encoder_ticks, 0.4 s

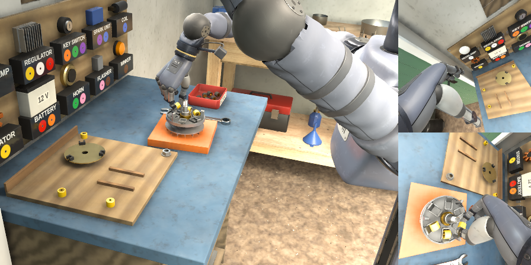R joints 95 46 -88 101 88 -73 -5, 545 -177 95, -2 -31 -95, 52 81 -27, 2, tips 16 34 124, 16 58 126, 6 45 63, -10 43 56, -22 41 51. L joints 125 20 -75 65 -100 104 -132, 579 119 444, 0 0 -100, -100 -9 0, 96, tips 15 12 123, 21 -106 124, 4 -106 125, -13 -107 122, -28 -104 102. Torso joints 603. Base. Camera 331 877 570, 12 -88 -46, -98 -17 6
3126,2573,1046,3195,3045,1217,1986,2,16,34,124,16,58,126,6,45,63,-10,43,56,-22,41,51,3472,2280,1189,2792,915,3232,542,96,15,12,123,21,-106,124,4,-106,125,-13,-107,122,-28,-104,102,603,0,0,2048

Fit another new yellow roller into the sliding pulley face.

3123,2576,1039,3213,3017,1226,1989,0,17,46,120,18,46,121,6,45,63,-11,43,56,-21,41,52,3472,2280,1190,2792,916,3232,542,96,15,12,123,21,-106,124,4,-106,125,-13,-107,122,-28,-104,102,603,0,0,2048
